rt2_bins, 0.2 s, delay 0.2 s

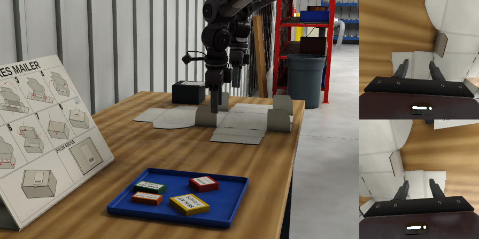R 538 -193 92, 0 19 -98, 1 -98 -19, 55. L 534 203 92, 1 -19 -98, 2 -98 19, 55. Base. Camera 258 1650 400, 25 -94 -23, -96 -26 0

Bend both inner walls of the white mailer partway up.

0 106 110 112 122 128 128 128 106 145 111 134 128 127 127 128 128 128
